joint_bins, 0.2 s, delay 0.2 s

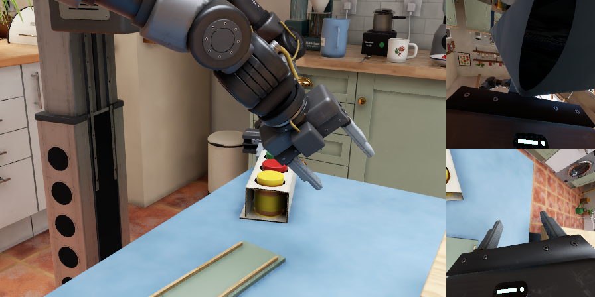R joints 79 64 -105 105 -21 -5 15, 574 -313 151, 52 49 -70, 75 12 64, 78. L joints 43 28 -111 93 24 15 -137, 377 -45 46, 16 -98 -9, 99 16 1, 2. Torso joints 805. Base. Camera 655 -999 396, -34 89 -31, 93 36 1

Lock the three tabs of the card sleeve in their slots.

128 128 128 128 128 128 128 182 128 128 128 127 128 129 129 0 128 128 128 128
